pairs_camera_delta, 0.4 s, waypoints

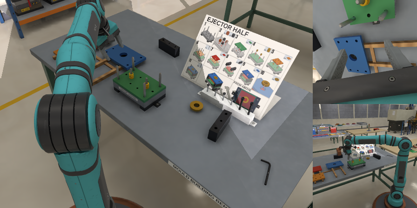R -180 -225 1133, 24 51 83, -65 72 -25, 72. Base. Camera 793, 1 -72 -69

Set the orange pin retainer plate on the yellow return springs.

position x=-147 y=-25 z=+82 rotation rx=+18.2 ry=+11.5 rz=-12.6 | base forward=+0 left=+0 turn_left=+0.0
